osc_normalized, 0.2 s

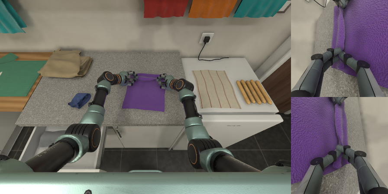R 690 -91 179, 69 44 -58, 67 -7 74, 0, tips 0 -4 145, 12 -1 145, -12 11 148. L 709 69 181, 58 -58 -57, -67 7 -74, 0, tips 0 7 145, 12 -3 146, -12 -6 147. Base. Head 0 56. Camera 125 0 829, 55 0 -83, 0 -100 0

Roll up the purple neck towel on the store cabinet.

[-0.002, 0.000, -0.002, 0.000, 0.009, -0.001, 1.00, 0.000, 0.000, 0.000, 0.000, 0.000, 0.000, 0.000, 0.000, 0.000, -0.003, 0.001, -0.003, 0.006, 0.007, 0.000, 1.00, 0.000, 0.000, 0.000, 0.000, 0.000, 0.000, 0.000, 0.000, 0.000, 0.000, 0.000, 0.000, 0.000, 0.000]
